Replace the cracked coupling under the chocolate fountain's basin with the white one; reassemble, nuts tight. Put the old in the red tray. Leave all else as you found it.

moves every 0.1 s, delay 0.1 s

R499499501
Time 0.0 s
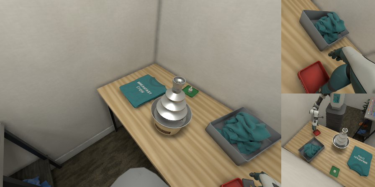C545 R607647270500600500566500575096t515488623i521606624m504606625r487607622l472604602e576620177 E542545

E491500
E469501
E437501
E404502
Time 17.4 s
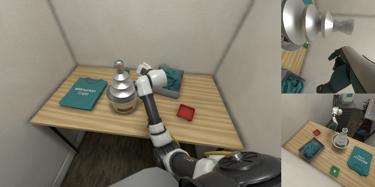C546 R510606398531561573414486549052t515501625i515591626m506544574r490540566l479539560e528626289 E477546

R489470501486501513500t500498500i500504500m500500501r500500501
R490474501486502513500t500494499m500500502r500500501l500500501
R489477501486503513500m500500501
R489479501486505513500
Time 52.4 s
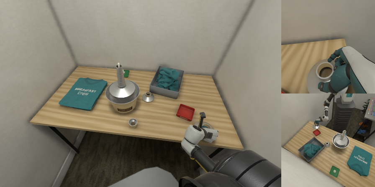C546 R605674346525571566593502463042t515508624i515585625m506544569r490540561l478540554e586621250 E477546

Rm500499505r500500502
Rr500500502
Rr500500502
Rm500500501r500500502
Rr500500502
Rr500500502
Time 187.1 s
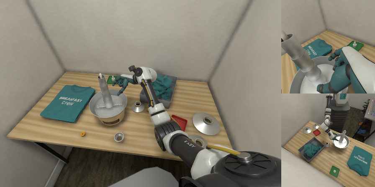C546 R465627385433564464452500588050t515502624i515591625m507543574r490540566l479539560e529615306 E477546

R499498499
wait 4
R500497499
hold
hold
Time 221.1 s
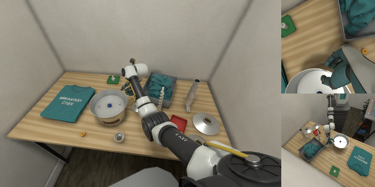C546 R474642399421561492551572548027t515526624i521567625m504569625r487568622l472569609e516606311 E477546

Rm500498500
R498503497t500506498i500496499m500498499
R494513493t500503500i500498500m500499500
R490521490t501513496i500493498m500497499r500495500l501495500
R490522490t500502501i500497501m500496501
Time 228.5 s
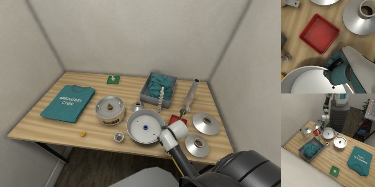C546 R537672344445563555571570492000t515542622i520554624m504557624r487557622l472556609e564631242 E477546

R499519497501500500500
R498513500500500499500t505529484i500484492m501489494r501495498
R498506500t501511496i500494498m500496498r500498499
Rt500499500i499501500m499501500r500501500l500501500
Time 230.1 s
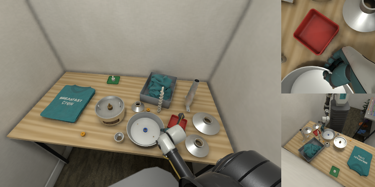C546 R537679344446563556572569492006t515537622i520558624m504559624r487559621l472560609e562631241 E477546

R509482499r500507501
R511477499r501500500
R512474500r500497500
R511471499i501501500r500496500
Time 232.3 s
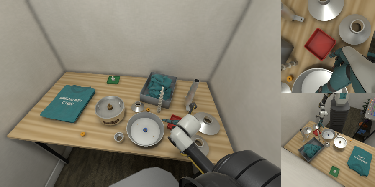C546 R544657343446563556572569492071t515488623i516605624m506544578r490540571l479538564e584622246 E477546

Rr500501496l500501497
Rr500500498l500500498
Rt500502501i500496501
R497499501501498500500t500512502i500482502
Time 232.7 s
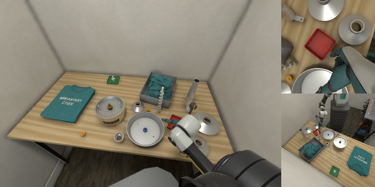C546 R544657343446563556572569492071t515488623i515605624m506543574r490540567l478539561e584622246 E477546

R495498502502495500500
R492497503504491499500t500513501i500486501
R488495504506487499500i500489500
R485494506508484500500i500490500
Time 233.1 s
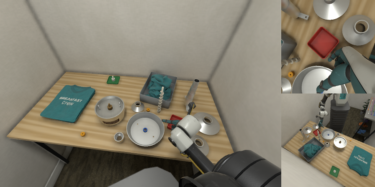C546 R542656344441561554572569501049t515502627i515587626m506543574r490540566l478539560e584622245 E477546

R483494507508483500500t500503498i500497499
R483494507509482499500t500507499i500497499
R483494507509482499500t500510500i500499500
R483494507508482499500t500501500i500496500l500500499
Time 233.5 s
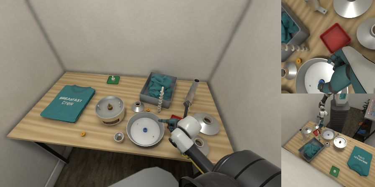C546 R536654346430555545570567527039t515508624i515580625m506543574r490540566l478539560e585622245 E477546

R482494507508482500500t501515499i502483498m500500498r500501498l501501498
R482494507509482500500t500503500i499500500m500501500r500500499l500500499
R483494507509482499500t500503500i500504501m500500501
R483494508508481499500i499509501r500500501l500500501
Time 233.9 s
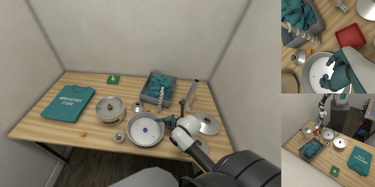C546 R528652348419551530558561554028t515516624i515575625m506544574r490540565l478539559e586621247 E477546

R482493508508481499500
R480491510508482499500
R478489511508482498500
R476487513508482497500
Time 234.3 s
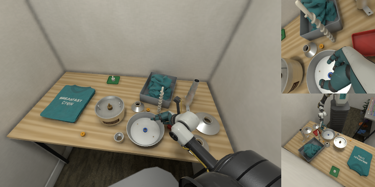C546 R521649351415550516545554571031t515515625i515578625m506543574r490540566l478539560e586621251 E477546

R474486514508482497500
R473484516508482497500
R473484516508482496500
R473484515508482496500
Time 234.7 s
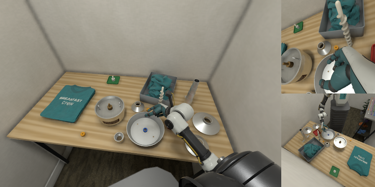C546 R510643357415553498524542588031t515515625i515578625m506543574r490540566l478539560e577626263 E477546

R473484515508482496500
R472483515509482496500
R472483515509482496500
R472484515508482496500
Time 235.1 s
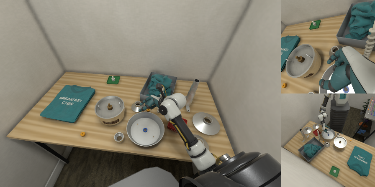C546 R501638361420558485506532595031t515515625i515578625m506543574r490540566l478539560e568628271 E477546

R473484515508482496500
R472487514508482496500
R472491514509482496500
R470498514509483495500
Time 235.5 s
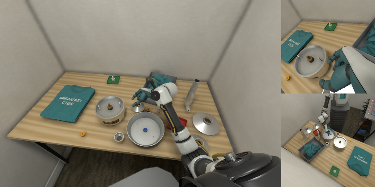C546 R490633367429565473482521596031t515515625i515578625m506543574r490540566l478539560e555628284 E477546

R469504514509484494500
R468509513510484493500
R468510512510484493500
R467511512510483493500
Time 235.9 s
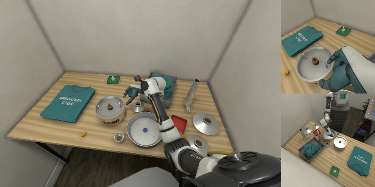C546 R478636373442574466461511591031t515515625i515578625m506543574r490540566l478539560e538625292 E477546

R467511513510483494500
R468511513510484494500
R468510512510484494500
R469510511510485493500
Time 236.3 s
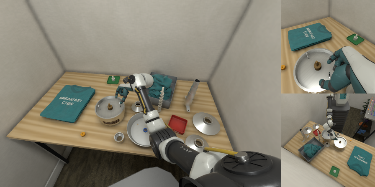C546 R466642378457583464441504581031t515515625i515578625m506543574r490540566l478539560e524618300 E477546

R470510511510485494500
R476508508508488495500
R483505506506492497500
R491502502504496498500
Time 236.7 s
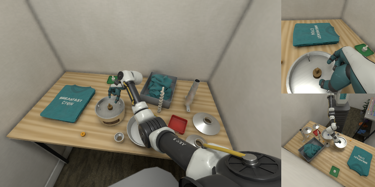C546 R456646382470590467427501568031t515515625i515578625m506543574r490540566l478539560e514609307 E477546

hold
hold
R500498499500500500500
hold
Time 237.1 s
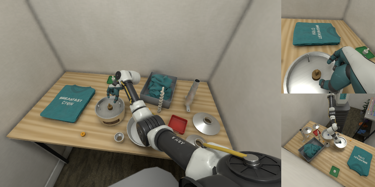C546 R455647383472591469425500567031t515515625i515578625m506543574r490540566l478539560e512607308 E477546

R499500499
R498505496
R496511493
R494517491
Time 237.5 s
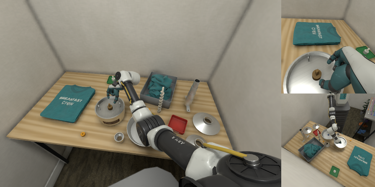C546 R454648383472591468425500566031t515515625i515578625m506543574r490540566l478539560e511607308 E477546

R493521490
R492521490
R493519492t500503500i500498500
R495513494t500508499i500493499m500500499r500500499l501500499
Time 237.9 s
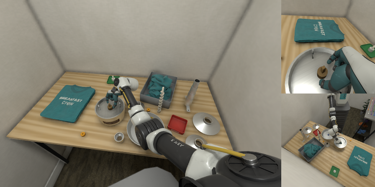C546 R451658379472591468425500566030t515515625i515578625m506543574r490540566l478539560e510609305 E477546

R497507496t500503500i500498500m500501500r500499500l501500500
Rt500499500r500499500
Rt500497500r500500501
Rt500501500i500498500
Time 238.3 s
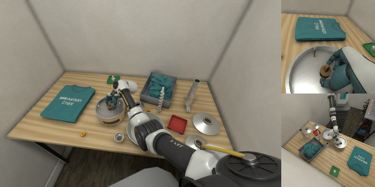C546 R451660378472591468425500567027t515518624i515576625m506544574r490540566l479539560e510609304 E477546

Rt500512500i500488500
hold
Rt500502500i500496500
Rt501509497i501493497m500500498r500500498l500500499
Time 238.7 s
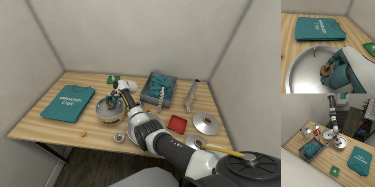C546 R451660378472591468425500567017t515524625i515568626m506544574r490540567l479539560e510609304 E477546

Rt502522493i503480493m500500497r500500497l500500497
Rt504534487i505470487
R500496499t503532488m500500497r500500497l501500497
R500494499t503534487i505469487m500500497r500500497l501500497
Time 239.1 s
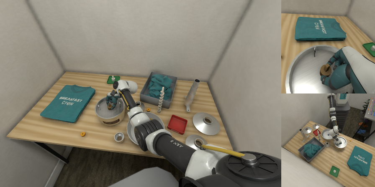C546 R451660378472591468425500567014t516526624i515566624m506544572r490540564l479539557e510609304 E477546

R500490499i506469487m500500497
R499486499m500500497r500500497l500500498
R499479499m500500497r500500497l500500498
R499474499
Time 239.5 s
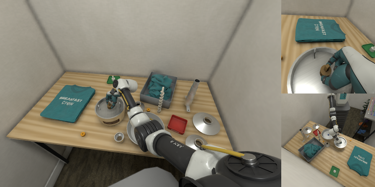C546 R451655378472591468425500567014t514526624i515566625m506544567r490540560l479539554e510610304 E477546

R499472499m500500497r500501497l500501498
R499472498
R500475498m500500497
R500482498
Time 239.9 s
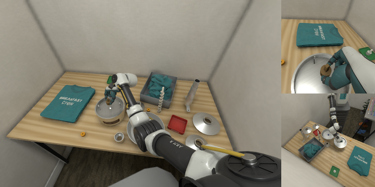C546 R451645378472591469425500567014t514526624i515566625m506544564r490540557l479540552e509609304 E477546

R499490499t505534486m500501498r499501499l500501499
R499495499
hold
Rt505533487r500502499
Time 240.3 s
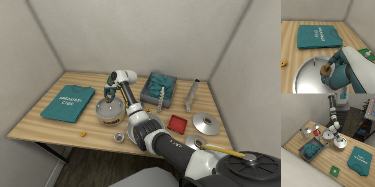C546 R451643378472591468425500567014t514527624i515566625m506545562r490541556l478541551e509609304 E477546

hold
hold
hold
R500498498
R500498497
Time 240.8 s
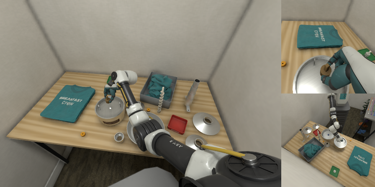C546 R451643378472591468425500567014t515527624i515566625m506545562r490543556l478541551e509609304 E477546

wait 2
R500498499
hold
R502498498
R508497494
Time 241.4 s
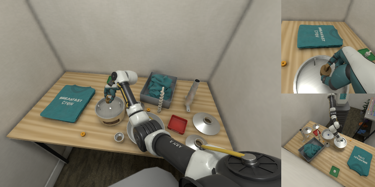C546 R451643378472591468425500567014t515527624i515566625m506545562r490543556l478541551e509609304 E477546

R518495489500501500500
R531494483500502500500
R542492478500503500500
R548492475
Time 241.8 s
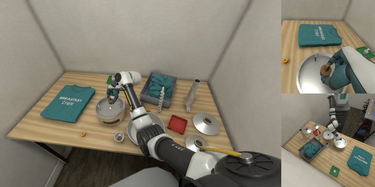C546 R458641374471591469426500568014t515527624i515566625m506545562r490543556l478541551e513614300 E477546

R551493475499502501500
R551499476
R552506478
R551512480500498500500
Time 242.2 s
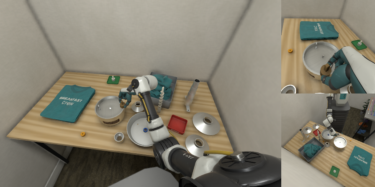C546 R478640365469590470429499570014t515527624i515566625m506545562r490543556l478541551e530624292 E477546

R552515482
R552516483499497500500
R552517483
R552517485500498501500
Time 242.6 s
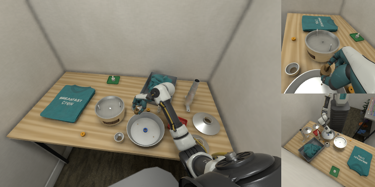C546 R502647357471590469427500568014t515527624i515566625m506545562r490543556l478541551e564625284 E477546

R552516488500498501500
R554516494
R554516500
R554517504
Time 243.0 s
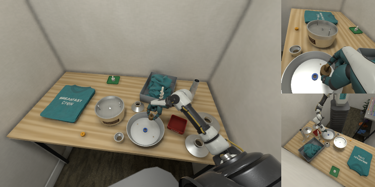C546 R523654354470590468425499566014t515527624i515566625m506545562r490543556l478541551e590613281 E477546

R554516505
R554516505
R554515505
R552515505
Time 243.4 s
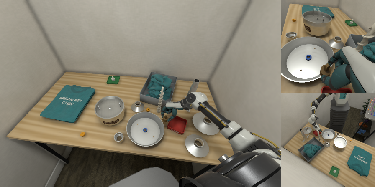C546 R542660356470590468425499566014t515527624i515566625m506545562r490543556l478541551e599603281 E477546

R546513504500500500500
R534509503
R521505502
R509502501500500500500
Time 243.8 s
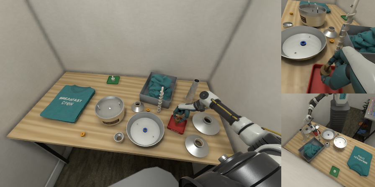C546 R562666358470590468425499566014t515527624i515566625m506545562r490543556l478541551e602597284 E477546

hold
hold
hold
R499498499
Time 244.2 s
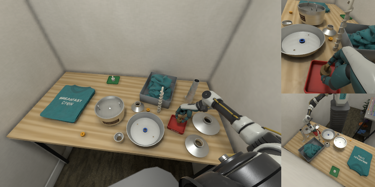C546 R564667358470590468425499566014t515527624i515566625m506545562r490543556l478541551e602598284 E477546

hold
R499501499
R497506500
R496515500
R496522501
R497525500
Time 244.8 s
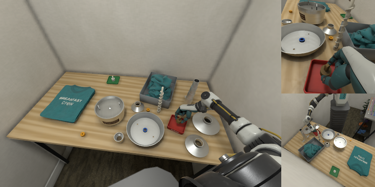C546 R563670358470590468425499566014t515527624i515566625m506545562r490543556l478541551e600601284 E477546

R497522500
R498516499
R499509499t503530489i505472489
R500503499t501514496i502487496
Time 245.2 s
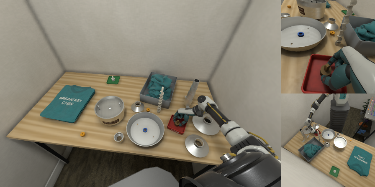C546 R563680358470590468425499566014t515527624i515566625m506545562r490543556l478541551e593607286 E477546

Rt500499500i499500500
Rt500497500i498502500
Rt500495500i499504500
Rt500491500i500509500m500499504r500499502l500499502
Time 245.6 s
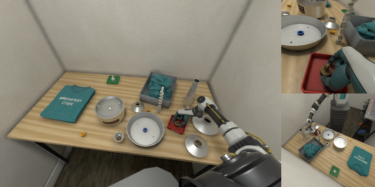C546 R563681358470590468425499566018t515524624i515568625m506545562r490543556l478541551e593608286 E477546

Ri500509500m500499506r500498506l501498505
Rt500496500i500504500r500499505l500499504
Rm500500506r500499503
Rm500500506r500500502l500500502
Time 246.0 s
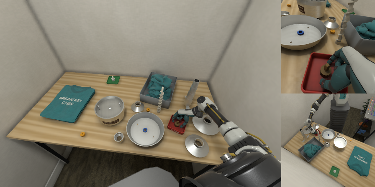C546 R563681358470590468425499566029t515517624i514577625m506544568r490541561l478540555e593608286 E477546

Rr500500502
Rm500500503r500500502
Rr500500502l500500502
Rr500500502
Rr500500502
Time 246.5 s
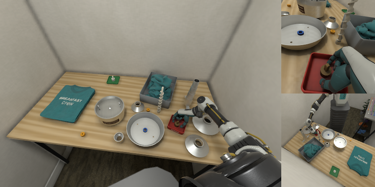C546 R563681358470590468425499566028t515517624i514576625m506544574r490541564l478540558e593608286 E477546

Rl501500501
R499498500r500499501
Rr500499501
R498498500l500499501
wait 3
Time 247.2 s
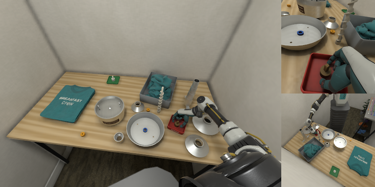C546 R563681358470590468425499566028t515517624i514576625m506544574r490540566l478539560e592608286 E477546

R501493502
R504486504
R507475508500501499500
R509469510500502499500
R509470511500505498500
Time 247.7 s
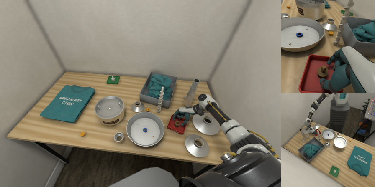C546 R564676360470590468426499567028t515517624i514576625m506544574r490540566l478539560e595605287 E477546

R508475509500509497500t500498500i500502500
R505483507500514495500
R503489506500517494500
R501492506501519494500
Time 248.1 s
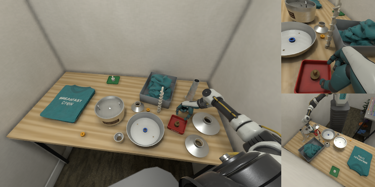C546 R568666365470591471434502575030t515516624i515577625m506544574r490540566l478539560e602598285 E477546

R501493506501519494500
R501493506501519493500
R501493506500518493500
R500493506500519494500
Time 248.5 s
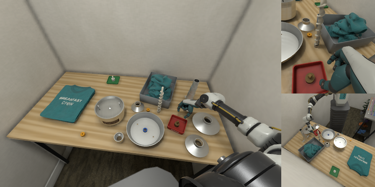C546 R569664368473594481459507591031t515515624i515578625m506544574r490540566l478539560e608592280 E477546

R500493506501519494500
R500493506501519494500
R501493506501519494500
R501492507501519494500
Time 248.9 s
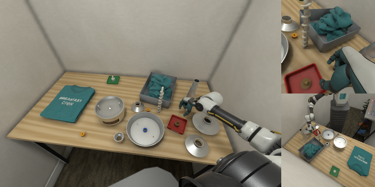C546 R570661371477597488485508598031t515515624i515578625m506544574r490540566l478539560e608595277 E477546

R500490508501519495500
R499486509501519498500
R499485510502520499500
R498484510503520500500
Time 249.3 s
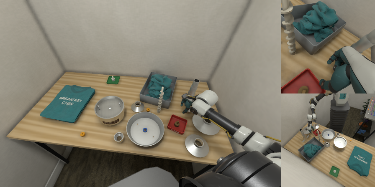C546 R570658374479598494508507599031t515515624i515578625m506544574r490540566l478539560e605599276 E477546

R497483510503520501500
R497482510502519501500
R497482510502519501500
R498483510502519501500
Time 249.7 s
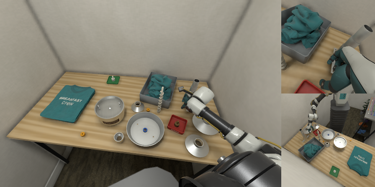C546 R570652379478597504535504594031t515515624i515578625m506544574r490540566l478539560e600604277 E477546

R498483509503520501500
R501480508503520501500
R503478506504519501500
R506475504505518502500
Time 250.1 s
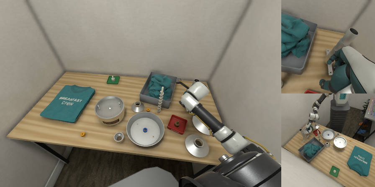C546 R570644383479597515562501578031t515515624i515578625m506544574r490540566l478539560e592610281 E477546

R508473501505519502500
R510471500505519502500
R510472500505519502500
R509472501505518502500
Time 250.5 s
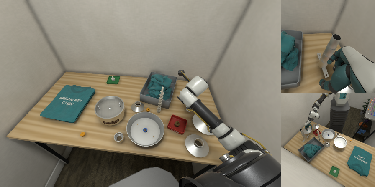C546 R573635384481595526579499562031t515515624i515578625m506544574r490540566l478539560e593609283 E477546

R509472501505518503500
R509472501505519503500
R509472500505519502500
R508473500505518502500
